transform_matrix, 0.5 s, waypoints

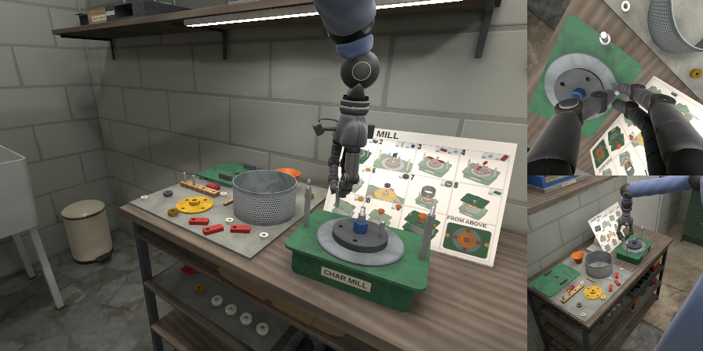R 915 -391 165, 1 4 -100, 65 76 4, 0, tips 0 -10 176, 15 12 178, -15 5 175. Base. Camera 351 -758 433, 61 71 -35, 76 -65 1
matrix: -0.764 0.645 0.007 0.915 0.645 0.763 0.044 -0.391 0.023 0.039 -0.999 0.165; gripper: 0.000; thumb: 0.000 -0.010 0.176; index: 0.015 0.012 0.178; middle: -0.015 0.005 0.175
base: 0.000 0.000 0.000

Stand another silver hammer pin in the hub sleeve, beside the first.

matrix: -0.761 0.648 0.019 0.927 0.648 0.759 0.065 -0.458 0.028 0.062 -0.998 0.155; thumb: 0.000 -0.004 0.173; index: 0.015 0.001 0.174; middle: -0.015 0.004 0.175
